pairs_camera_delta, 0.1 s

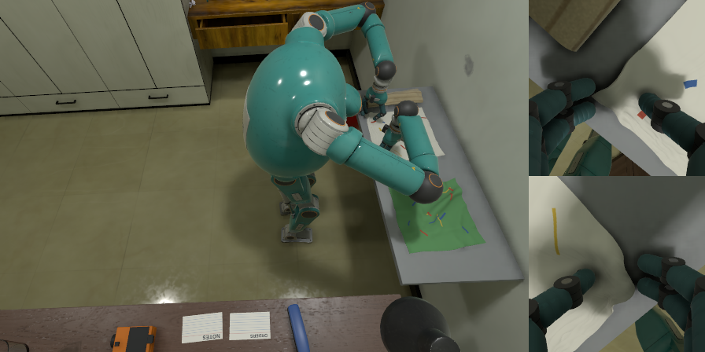R 485 -94 1203, 3 54 84, -70 62 -37, 36, tips 0 -28 145, 12 26 147, -12 26 147. L 466 -272 1316, 5 53 85, 72 57 -40, 37, tips 0 28 145, 12 -26 146, -12 -26 146. Base. Camera 1840, -5 -53 -85

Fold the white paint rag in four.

R: position x=-1 y=+3 z=+2 rotation rx=-0.6 ry=-0.5 rz=+0.3 grip=-9 thumb thumb_x=+0 thumb_y=+5 thumb_z=+0 index index_x=+0 index_y=-5 index_z=+0 middle middle_x=+0 middle_y=-6 middle_z=+0 | L: position x=-1 y=+0 z=+3 rotation rx=+0.2 ry=-0.3 rz=+0.2 grip=-8 thumb thumb_x=+0 thumb_y=-5 thumb_z=+0 index index_x=+0 index_y=+5 index_z=+0 middle middle_x=+0 middle_y=+5 middle_z=+0
